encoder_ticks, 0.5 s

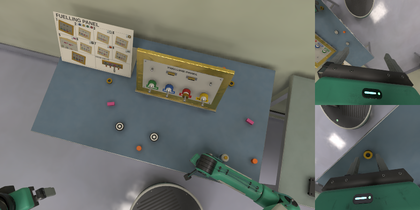R joints -16 42 -16 132 33 -99 107, 304 -301 51, -2 -1 -100, 94 35 -2, 50. L joints 152 46 -117 107 134 -99 55, 441 238 634, 0 0 -100, 0 100 0, 110. Torso joints 808. Base. Camera 371 -102 1324, 24 -11 -97, -42 -91 0
1867,2526,1862,3545,2425,919,3267,50,3773,2572,722,3264,3575,919,2669,110,808,0,0,2048

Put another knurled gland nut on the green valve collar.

1863,2523,1857,3530,2416,936,3261,50,3773,2572,722,3264,3575,919,2669,110,808,0,0,2048
